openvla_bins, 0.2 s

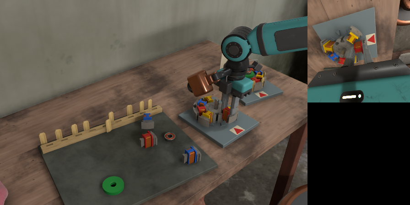R 240 18 1083, -1 82 57, 63 45 -63, 24. Camera 710, 0 -82 -57

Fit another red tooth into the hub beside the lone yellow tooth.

128 131 131 128 128 128 0
